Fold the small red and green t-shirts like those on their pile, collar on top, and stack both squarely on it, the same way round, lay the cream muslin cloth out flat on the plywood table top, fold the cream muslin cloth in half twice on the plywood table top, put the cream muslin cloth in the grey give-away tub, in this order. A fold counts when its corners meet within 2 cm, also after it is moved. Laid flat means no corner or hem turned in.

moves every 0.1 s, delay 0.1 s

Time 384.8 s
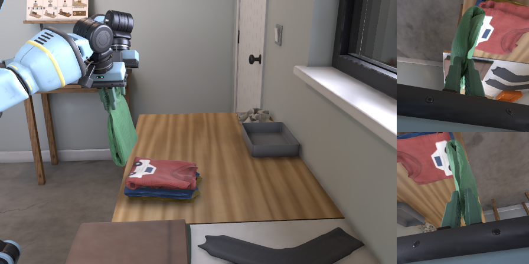C522 R441583500504593536400504502008e386561432 L442584532503593465600496498008e389563600

R497500500 L497500500 B504500500
R495500500 L495500500 B505500500
R493500500 L493500501 B506500500
R493500500 L493500501 B507500500
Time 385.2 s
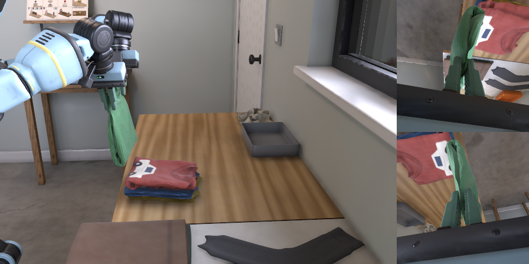C522 R442583500504593536400504502008e388561431 L442584532503593464600496498008e391563602

R493500500 L493500500 B508500500
R492500499 L492500499 B509500500
R490500499 L491500500 B510500500
R489500500 L490500500 B510500500
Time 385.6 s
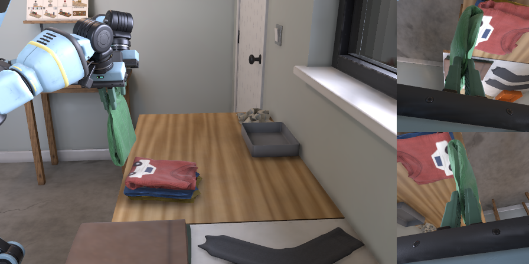C522 R442583499504593536400504502008e391562428 L442584532503593464600496498008e394564604

R489500500 L489500501 B511501500
R488500500 L488500500 B512501500
R488499500 L488500500 B512500500
R487500500 L487500500 B513500500
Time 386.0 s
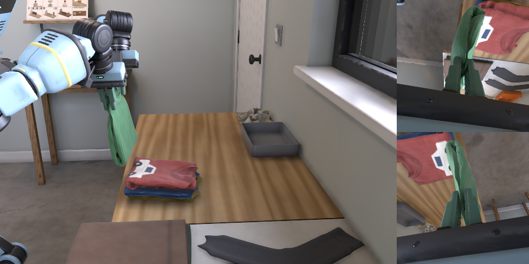C522 R442583500504593536400504502008e395562425 L442584532503593464600496498008e398564608

R486500499 L485500500 B514500500
R486500500 L485500500 B514500500
R485500500 L486500501 B515500500
R484500499 L485500500 B515500500
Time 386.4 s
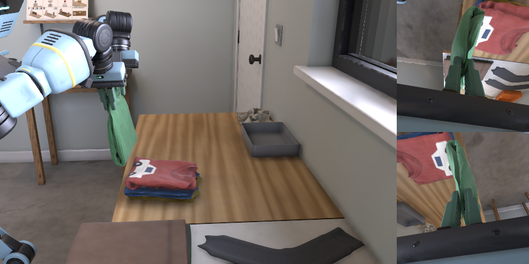C522 R442583500504593536400504502008e400562421 L442584532503593464600496498008e403565611

R484500500 L485500500501500500500 B516500500
R484500500 L484500500 B516500500
R484499500 L483500500 B516500499
R484500500 L483500500 B517500499
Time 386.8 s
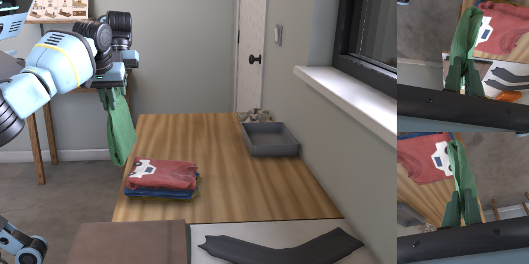C522 R442583499504593536400504502008e405562418 L442584532503593465600496498008e409565614

R483500499 L483500500 B517500500
R483500499 L484500500 B517501500
R482500500 L483500500 B517501500
R482500500 L482500501 B518500500
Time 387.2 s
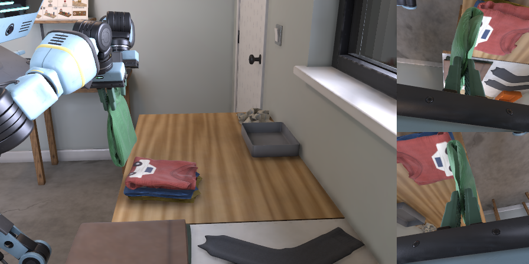C522 R441583499504593536400504502008e411563415 L442584531503593464600496498008e415565616

R483500500e495496493 L483500501 B518500500
R484500499 L483500500 B517500500
R483500500 L483500500 B517500500
R481499500 L482500500e496495505 B517500500
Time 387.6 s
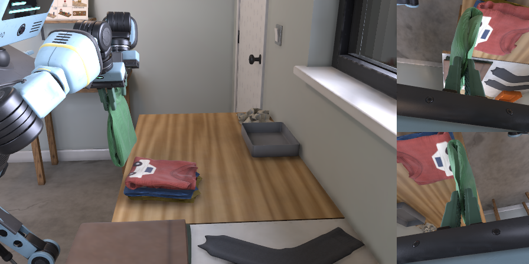C522 R442583499504593536400504502008e417561412 L442584532503593464600496498008e421565618

R483500499 L483500500 B517500500
R484500499 L484500500 B517500500
R484500500 L484500500 B517500500
R483500500 L484500501 B516500500
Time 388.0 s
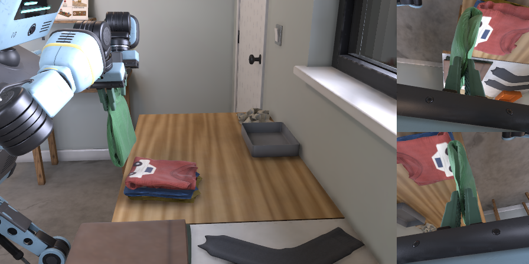C522 R442583499504593536400504502008e423561410 L442584531503593464600496498008e427563620

R484500500 L484500501 B516500500
R484500500 L484500500 B515501500
R485500500 L485500500 B515501500
R486500500 L486500500 B514500500
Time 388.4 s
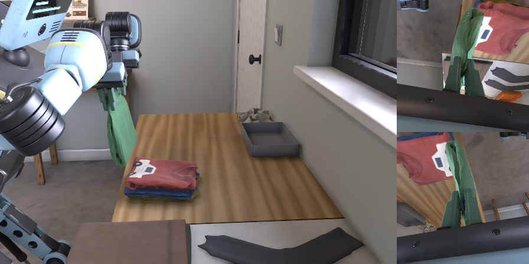C522 R441583499504593536400504502008e428560408 L442584532502593464600497498008e433563622

R486500500 L486500500501500500500 B514500500
R486500499 L487500499 B513500500
R487500499 L487500500 B513500500
R488500500 L488500501 B512500500
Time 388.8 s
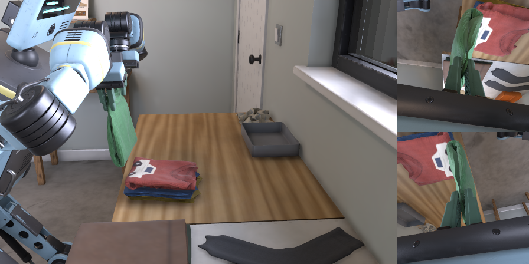C522 R441583499504593536400503502008e433560407 L442584531503594465600496498008e438562622

R489499500 L489500500 B511500499
R490500500 L490500500 B510500499
R490500500 L490500500 B510500500
R491500500 L491500500 B509500501
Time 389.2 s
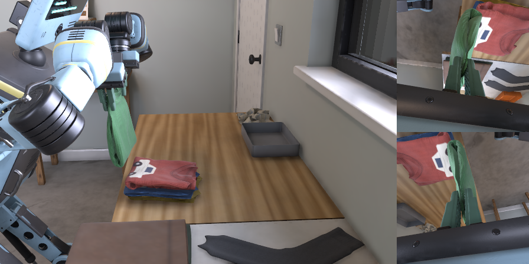C522 R441583499504593536400503502008e437559407 L442584531502594465600497498008e443561622

R492500500 L492500500 B508500500
R493500500499501500500 L493500500 B507500500
R493500500e498494500 L493500500 B507500500
R494500500500500500500 L494500501 B506500500
